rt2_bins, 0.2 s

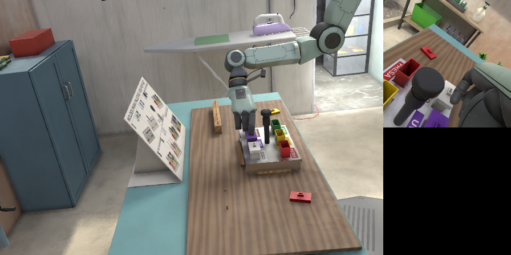R 450 369 114, -5 2 -100, -38 93 4, 37, tips 20 16 134, 22 91 129, 8 53 86, -13 50 76. Base. Camera 102 1487 724, 41 -80 -44, -91 -40 -12

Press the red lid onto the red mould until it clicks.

0 113 156 130 127 126 121 183 129 132 126 128 126 129 128 127 129 128 127 129 128 128 128
